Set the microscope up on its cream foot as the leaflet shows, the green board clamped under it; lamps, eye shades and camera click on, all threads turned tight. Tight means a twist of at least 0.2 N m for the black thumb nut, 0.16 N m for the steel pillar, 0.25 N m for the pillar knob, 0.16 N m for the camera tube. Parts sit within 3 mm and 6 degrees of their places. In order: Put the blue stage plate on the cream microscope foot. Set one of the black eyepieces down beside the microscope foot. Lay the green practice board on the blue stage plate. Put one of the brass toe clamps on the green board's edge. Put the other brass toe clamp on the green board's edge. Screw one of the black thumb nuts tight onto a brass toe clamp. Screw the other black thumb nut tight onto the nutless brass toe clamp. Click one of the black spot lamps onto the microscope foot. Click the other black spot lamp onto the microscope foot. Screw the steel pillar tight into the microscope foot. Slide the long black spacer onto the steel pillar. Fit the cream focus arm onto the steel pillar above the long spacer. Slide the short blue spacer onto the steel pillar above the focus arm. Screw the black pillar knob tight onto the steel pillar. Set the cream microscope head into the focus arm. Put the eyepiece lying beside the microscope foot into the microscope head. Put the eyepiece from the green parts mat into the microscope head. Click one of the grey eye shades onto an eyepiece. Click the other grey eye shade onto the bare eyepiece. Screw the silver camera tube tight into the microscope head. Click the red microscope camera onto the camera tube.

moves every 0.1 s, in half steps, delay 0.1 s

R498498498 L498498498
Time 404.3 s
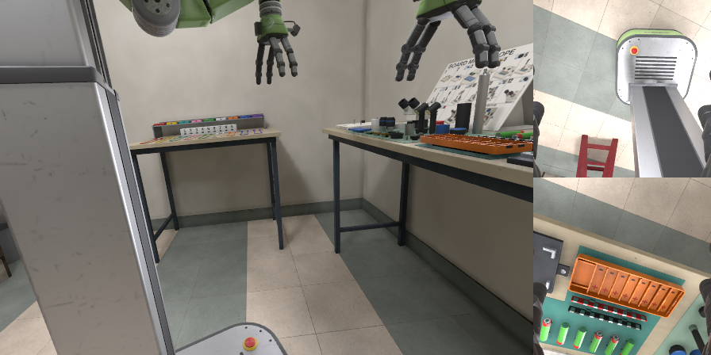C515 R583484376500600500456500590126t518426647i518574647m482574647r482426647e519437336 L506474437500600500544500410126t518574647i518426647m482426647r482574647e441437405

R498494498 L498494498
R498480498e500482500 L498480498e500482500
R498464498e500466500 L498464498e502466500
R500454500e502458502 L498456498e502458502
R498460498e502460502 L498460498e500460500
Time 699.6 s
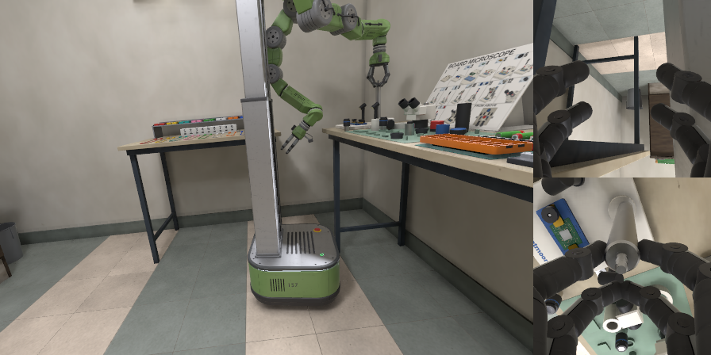C515 R644475586501600501595499470018t518484646i518518645m482504646r482494645e583412537 L521551600434574515479500402050t518533647i518467647m482467647r482533647e510450605

R497502496
hold
R497502496
R499500496
R502500498
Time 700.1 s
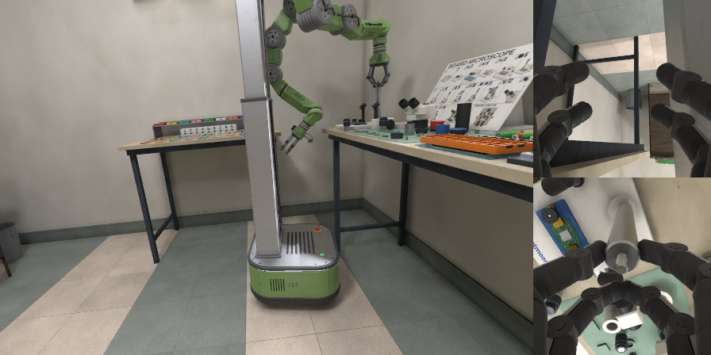C515 R644475586501600501595499470018t518484646i518518645m482504646r482494645e583412537 L521551600434574515479500402050t518533647i518467647m482467647r482533647e510450605

R500498498
R497496496
R497498496
R498500498
R498502498
R498502498
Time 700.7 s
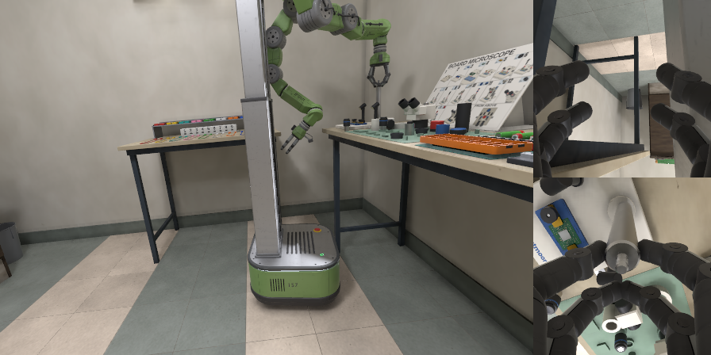C515 R645475586501600501595499470018t518484646i518518645m482504646r482494645e583412537 L521551600434574515479500402050t518533647i518467647m482467647r482533647e510450605

R498502498
R498500498i499463479
hold
R497498496
hold
R498496498
R498496498
R498494498
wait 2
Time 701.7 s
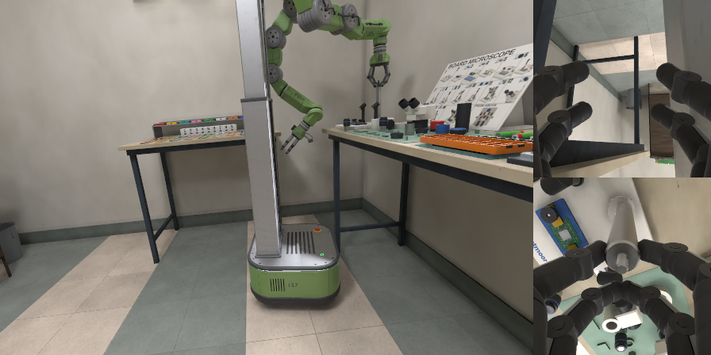C515 R645475586501600501595500470018t518484646i518518645m482504646r482494645e583412537 L521551600434574515479500402050t518533647i518467647m482467647r482533647e510450605

R492494502502546500500t500525488i499465482m500466476r500533478
R487494507502592500500t500520491i499471486m500471481r500528483
R486496509500610500500t500517492i499475489m500475484r500524486
R486496513500612500500t500515494i499478491m500478487r500521489
R491496514500612500500t500514495i499480492m500480489r500519490
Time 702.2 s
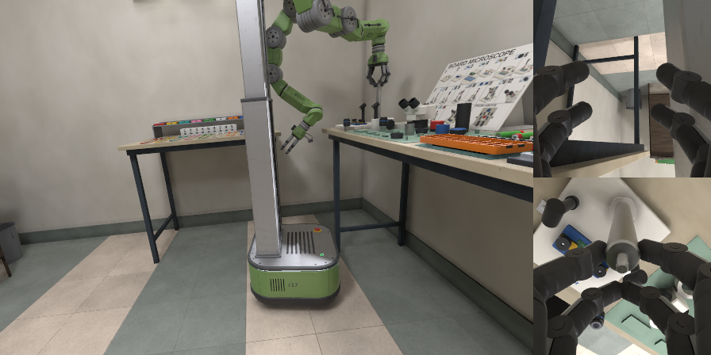C515 R643475588501600500559500419019t518483646i518518646m482504646r482494645e582415538 L521551600434574515479500402050t518533647i518467647m482467647r482533647e510450605

R495496515500612500500t500512495i499482493m500481490r500518491
R499496515500612500500i499483494m500482491r500517492
R501496514500610498500t500511495i499484494m500483491r500516492
R505496513500610498500i499485494m500484491r500515492
R507496513502612498500t500511496i499485494m500484492r500515493
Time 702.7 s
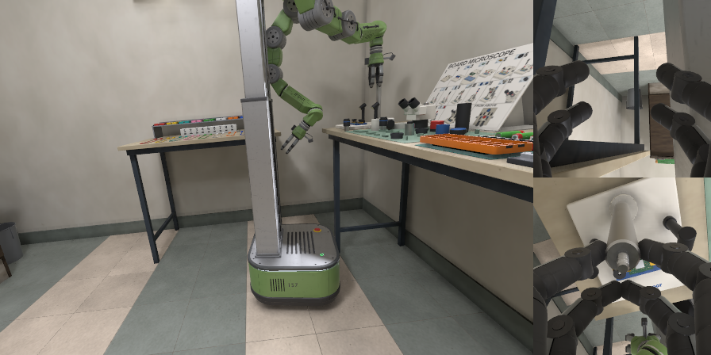C515 R642475592500600499470499405019t518483646i518518646m482504646r482494646e584417541 L521551600434574515479500402050t518533647i518467647m482467647r482533647e510450605

R510496510502612500500t500510496i499485494
R511498506500610500500i499485494m500485492r500514493
R515496501500612500500i499486495
R514496499500612498500i499486495
R514496497500612498500i499486495
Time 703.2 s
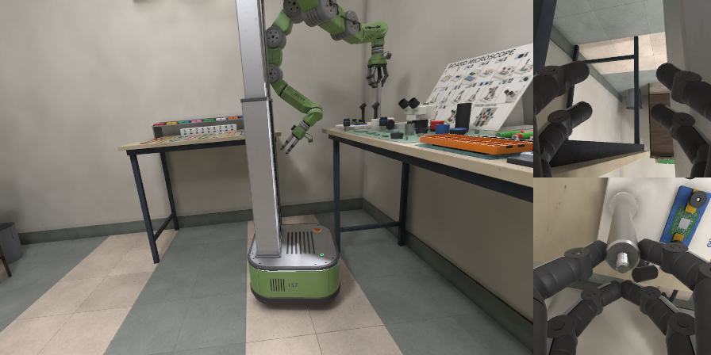C515 R646475594499600499401499488020t518483646i518518646m482504646r482493646e588416545 L521551600434574515479500402050t518533647i518467647m482467647r482533647e510450605

R513496493500612500500i499486495
R512496489500612500500i499486495
R510496488500612500500i499486494
R507496484500610500500i499486494
R505498483500612500500i499486495
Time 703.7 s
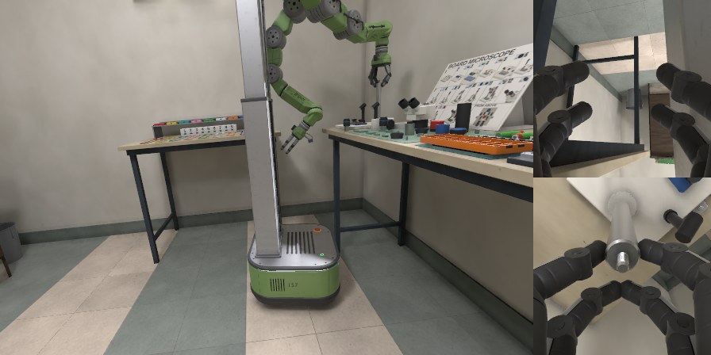C515 R650475593499600500431499572020t518483646i518519646m482504646r482493646e590415544 L521551600434574515479500402050t518533647i518467647m482467647r482533647e510450605

R500498482500612500500i499486495
R498496480500612500500i499486495
R494496481500610500500i499486495
R490496482500612500500i499486495
R489498484500612500500i499486495
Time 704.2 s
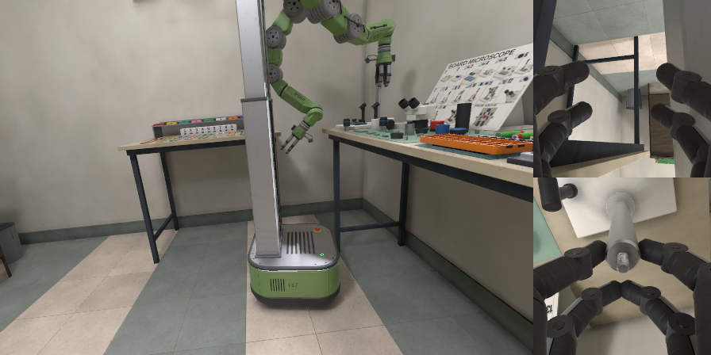C515 R650475588499600501537499593020t518483646i518519646m482504646r482493646e589422540 L521551600434574515479500402050t518533647i518467647m482467647r482533647e510450605

R487496486500610500500i498486495
R484496489500610502500i498486495
R482496493500604500500i498486495
R487498495500566500500i498486495
R493498497500524500500i498486495
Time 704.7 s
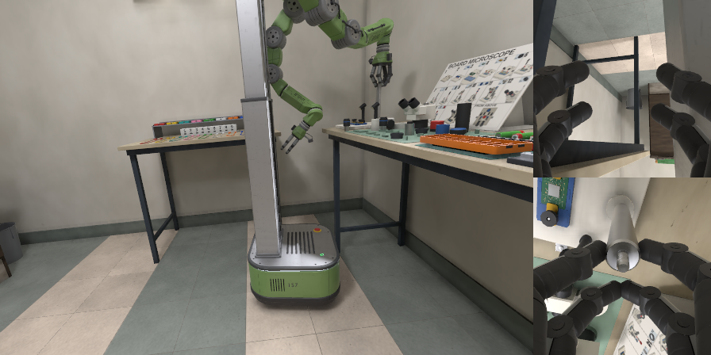C515 R647475586500600501598499521020t518483646i518519646m482504646r482493646e586427538 L521551600434574515479500402050t518533647i518467647m482467647r482533647e510450605

Ri498486495
Ri498486495
R498500498t500507497i499489496m500489494r500511495
R500500498500488500500t500502499i500496499m500496498r500504498
R502500498500472500500t500499500i500501500m500501500r500499500
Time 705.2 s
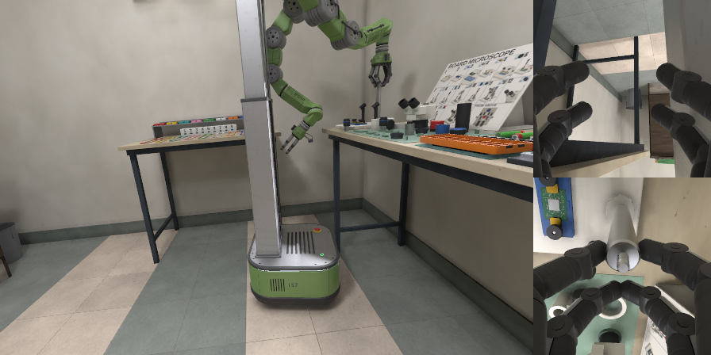C515 R647475586500600501598500520020t518483646i518519646m482505646r482493646e587427539 L521551600434574515479500402050t518533647i518467647m482467647r482533647e510450605

R506500501500438500500t500499500m500501500
R511500504500404500500t500498500i500502500m500501500r500498500
R514498509500388500500t500499500i500503500m500502500r500498500
R513500512500386500500t500496500i500506500m500507500r500493500
R507498513502386500500t500494500i500506500m500514500r500487500
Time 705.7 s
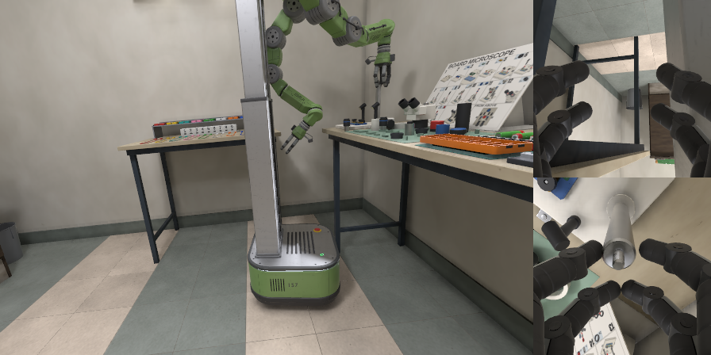C515 R650476587499600501560500580027t518478647i518522646m482507647r482490646e589423540 L521551600434574515479500402050t518533647i518467647m482467647r482533647e510450605

R503500514502386500500t500494499i500503500m500515500r500488500
R499500515500384498500t500498500i500499500
R495498515500386498500t500502500i500497500
R491500516502386500500t500504500
R489502515502386500500r500499500
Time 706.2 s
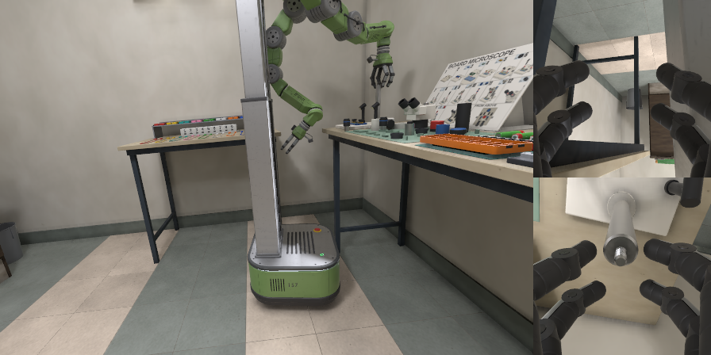C515 R650476592499600500459500591033t518475646i518524646m482523647r482478646e591417543 L521551600434574515479500402050t518533647i518467647m482467647r482533647e510450605

R486500511500386498500t500502500
R483500507500386498500
R480502502500386500500
R480500500502386500500
R479500496502386500500
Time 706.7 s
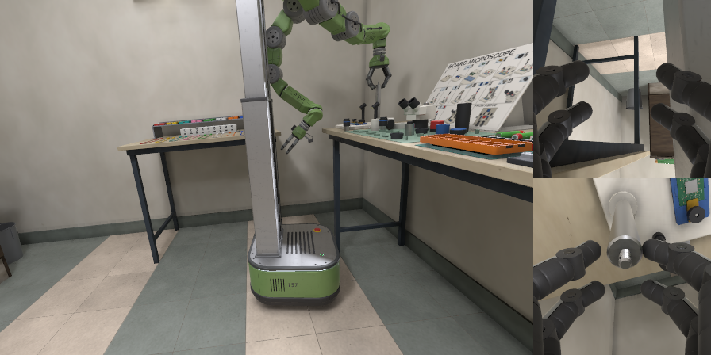C515 R647477594500600500400500508030t518477646i518523646m482523647r482477646e588417544 L521551600434574515479500402050t518533647i518467647m482467647r482533647e510450605

R480498494500386500500
R484498491500386500500
R485498487500386500500
R487500484500386500500
R490498482500386500500
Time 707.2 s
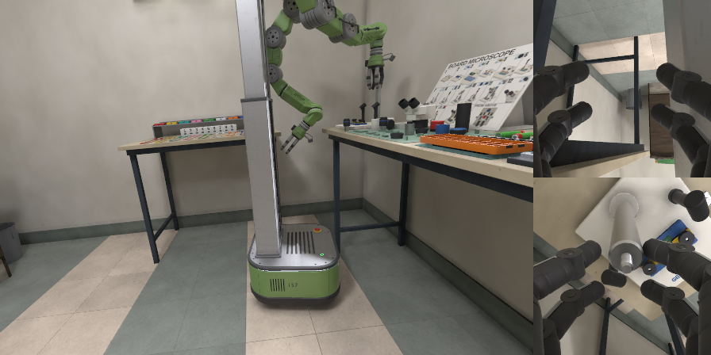C515 R643477592500600500444500417030t518477646i518523646m482523647r482477646e585419542 L521551600434574515479500402050t518533647i518467647m482467647r482533647e510450605

R494498481500386500500
R498500480500386500500
R502500481500386500500
R505498483500384500500e502478491 Le500502500
R507498484500384500500
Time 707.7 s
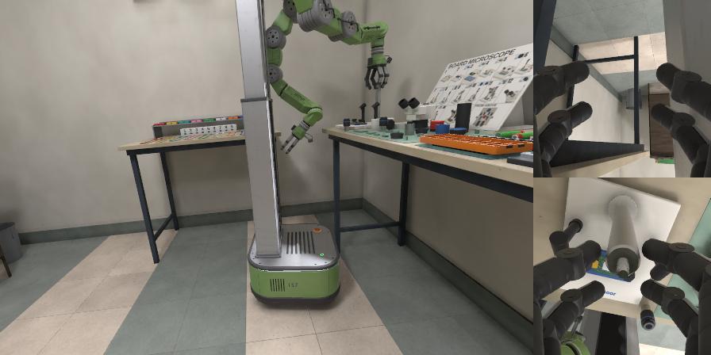C515 R642477588500600500545500411030t518477646i518523646m482523647r482477646e583418539 L521551600434574515479500402050t518533647i518467647m482467647r482533647e510450605

R510498488500394500500
R505500493500434500500
R501496496500476500500
hold
R498498498
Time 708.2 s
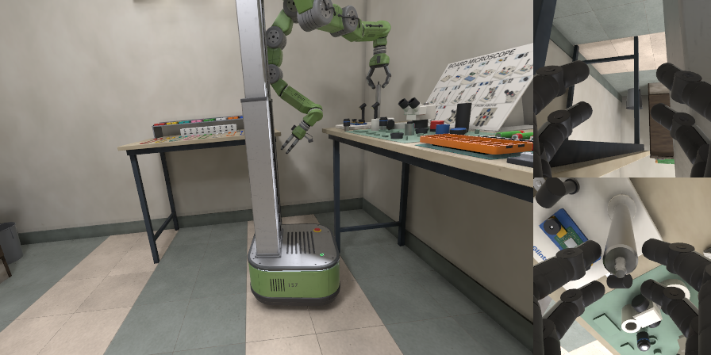C515 R644477586500600500589500454030t518477646i518523646m482523647r482477646e584414538 L521551600434574515479500402050t518533647i518467647m482467647r482533647e510450605

Rt500502500i500498500m500497500r500502500
Rt500504500i500495500m500495500r500504500
Rt500504500m500495500r500504500
Rt500504500i500495500m500496500r500504500
Rt500502499i500498499m500497499r500502499
Rt500505498i500493497m500493497r500507497
R498498498500508500500r500506498
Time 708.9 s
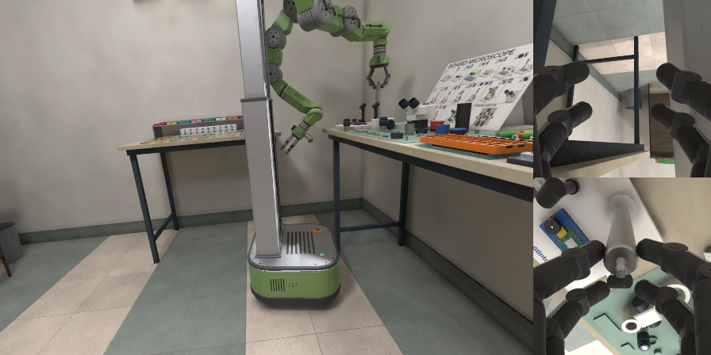C515 R644477586500600500589500454022t518481646i518519646m482517646r482482646e584414538 L521551600434574515479500402050t518533647i518467647m482467647r482533647e510450605

R492498502500548500500t500506499i500492498m500494498r500506499
R487498507500592498500t500506498m500496499
R486498511500612498500t500506498i500492498m500496499r500503499
R488498513502616500500t500507498i500490497m500496499r500504499
R491498514502618500500t500507498i500488496m500496499r500505498
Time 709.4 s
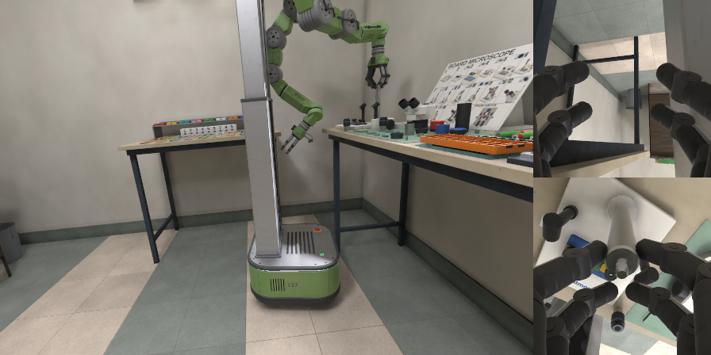C515 R643477588500600500551500414020t518482646i518518646m482510644r482489644e583416539 L521551600434574515479500402050t518533647i518467647m482467647r482533647e510450605

R495498517500618500500t500508497i500486495m500495498r500505498
R497498517500616500500
R502498518500616500500t500507497i500488495m500499499r500501499
R506498517502618500500t500506498i500489496r500499500
R507498515502618500500t500505498m500501500
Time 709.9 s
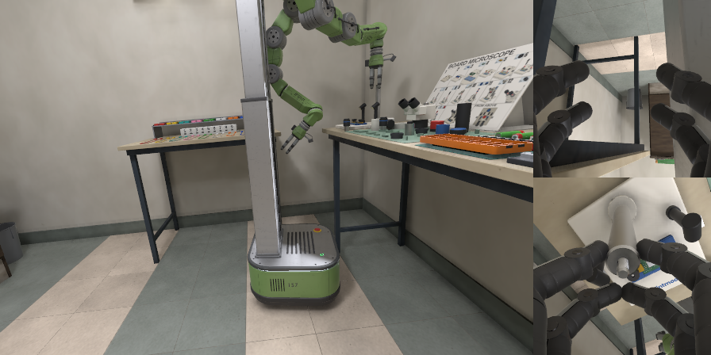C515 R643477592500600500447500415019t518484646i518518646m482506642r482492643e584418542 L521551600434574515478500402050t518533647i518467647m482467647r482533647e510450605

R509498513502616500500t500506498i500486495m500499499r500502499
R512498510500616500500i500484494m500497499r500503499
R514496507500616500500
R515496505502618500500t500507497r500503499
R516496501502618498500
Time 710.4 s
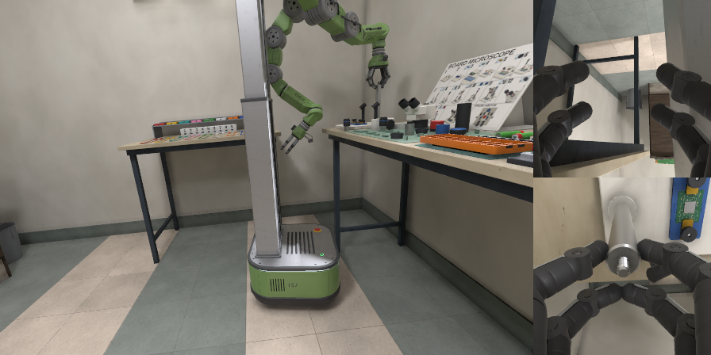C515 R646477593500600499400500507019t519483646i518518646m482506642r482492642e588417544 L521551600434574515479500402050t518533647i518467647m482467647r482533647e510450605

R516496497502616498500i500486495
R515496493502616498500
R512498489500616500500
R510498488500616500500
R507496486502616500500
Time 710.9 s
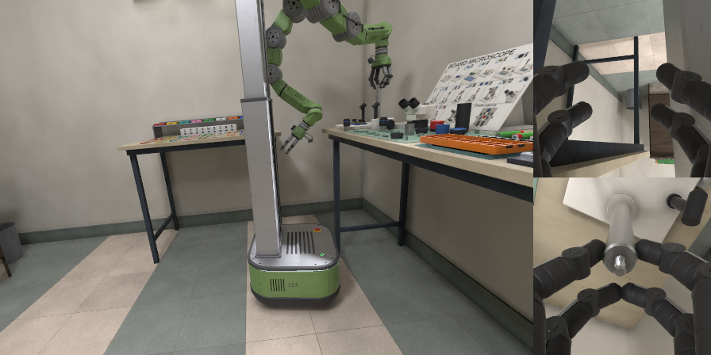C515 R649477591500600500460500592019t519481646i518517646m482506642r482493642e590418543 L521551600434574515479500402050t518533647i518467647m482467647r482533647e510450605

R503496483502618498500
R500498482500618498500
R494498483500618500500
R491498486500616500500t500511496i501490496
R489498488500618500500
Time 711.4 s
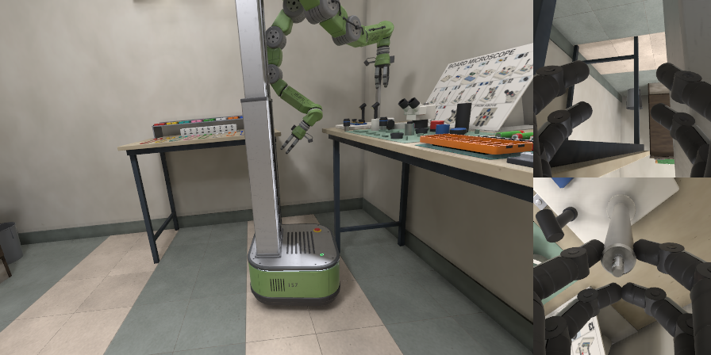C515 R649477587500600500571500571019t519481646i518516646m482506642r482493642e588424540 L521551600434574515479500402050t518533647i518467647m482467647r482533647e510450605

R488498490500610500500
R491496494500568498500
R495496497500526498500
hold
hold
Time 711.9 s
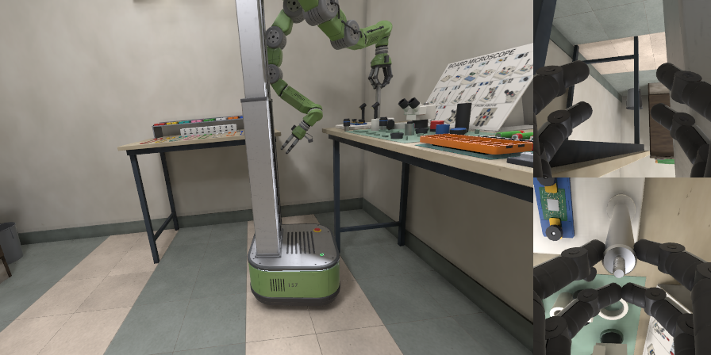C515 R647477586500600500599500515019t519481646i518516646m482506642r482493642e587426539 L521551600434574515479500402050t518533647i518467647m482467647r482533647e510450605

Rt500508497i501491497m500498499r500502499
Rt500503499i500497499m500499500r500501500
Rt500499500i500501500m500501500r500499500
Rt500499500i500501500m500502500
Rt500499500i500502500m500502500r500498500
Rt500498500i500503500m500503500r500497500
R497500496t500498500i500503500m500503500r500497500
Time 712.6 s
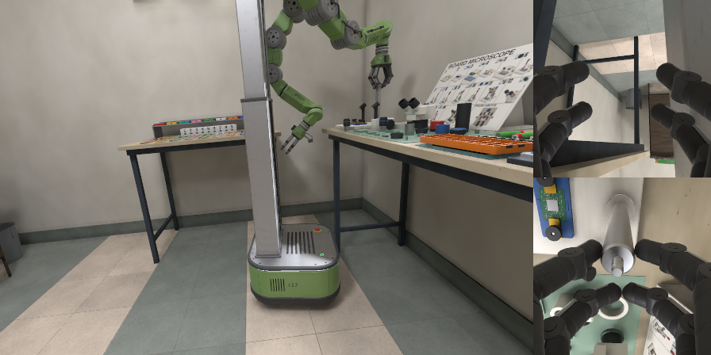C515 R647477586500600500599500515025t519478647i518518646m482508642r482491643e587426539 L521551600434574515479500402050t518533647i518467647m482467647r482533647e510450605

Rt500498499
Rt500499500i500502500m500505501r500494501
R498498498t500501500i500502500m500509503r500492503
R498498498500498500500m500510503r500491503
R500498498500488500500i500502501m500508503r500493503
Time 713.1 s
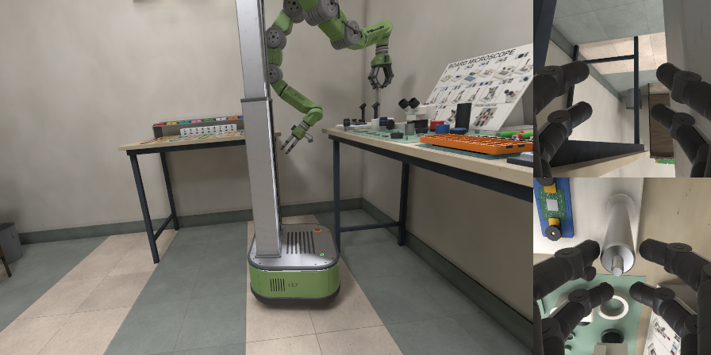C515 R647477586500600500599500515029t519477646i518521646m482515644r482483644e587426539 L521551600434574515479500402050t518533647i518467647m482467647r482533647e510450605

R502498500502472500500m500505501
R507498503502436500500m500503501r500497501
R511498504500404500500
R512498508500388500500
R509498513500384500500
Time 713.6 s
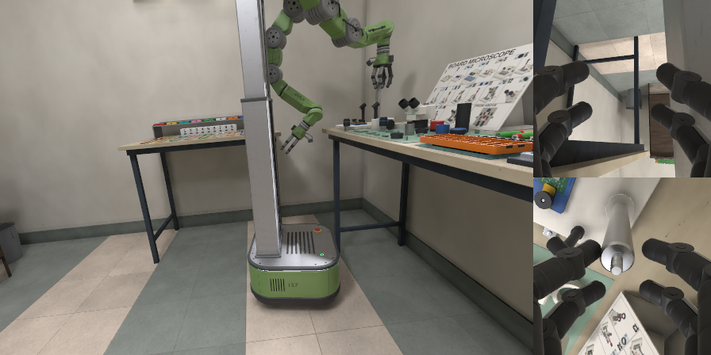C515 R650477587500600500569500573030t519477646i518523647m482522646r482478647e589423540 L521551600434574515479500402050t518533647i518467647m482467647r482533647e510450605

R505500515500384500500
R503498516500386500500
R499498515502386500500
R495498515502384500500
R489500515500384500500
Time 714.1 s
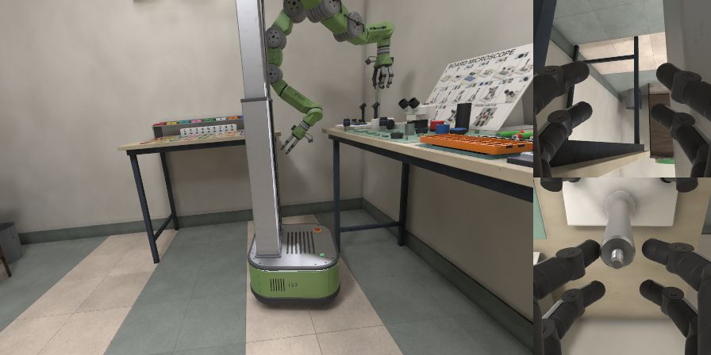C515 R651477591500600500480500598030t519477646i518523647m482522646r482477647e590418543 L521551600434574515479500402050t518533647i518467647m482467647r482533647e510450605

R488498513500384498500m500501500
R486498509502386500500
R483498506500386500500
R480498504500384500500
R480500500500384500500
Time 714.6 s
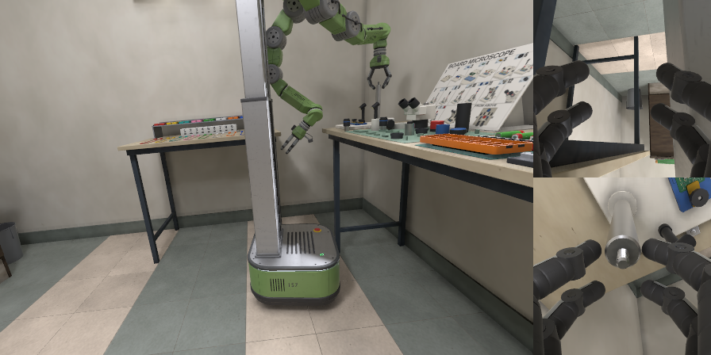C515 R647477594500600500402500518030t519477646i518523647m482523646r482477647e588417544 L521551600434574515479500402050t518533647i518467647m482467647r482533647e510450605

R481498496500386500500
R480498494500386500500
R484498491500384500500
R485500487500384500500
R486498482500386500500
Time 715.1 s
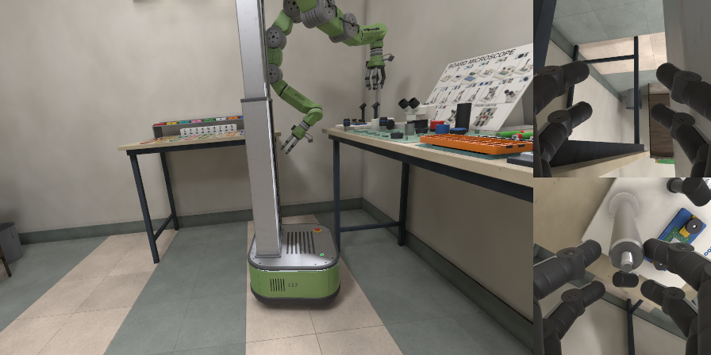C515 R643477593500600500437500422030t519477646i518523647m482523646r482477647e585419542 L521551600434574515479500402050t518533647i518467647m482467647r482533647e510450605

R490498482500384500500
R494498481500384500500
R498500480500384500500
R502500481500384500500
R505498483500386500500
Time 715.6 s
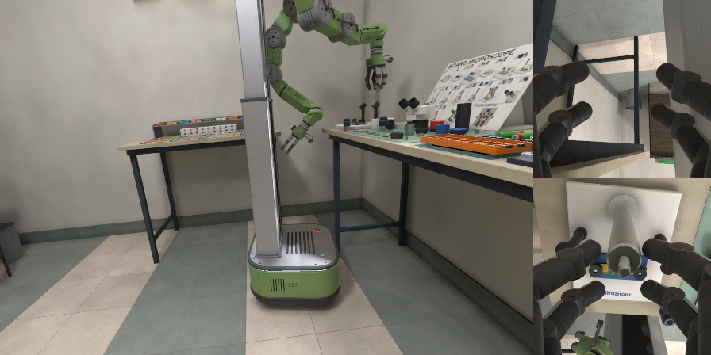C515 R642477589500600500528500404030t519477646i518523647m482523646r482477647e583419539 L521551600434574515479500402050t518533647i518467647m482467647r482533647e510450605

R509498486500386500500
R509500486500392500500
R506498491500432500500
R501498496500474500500
hold
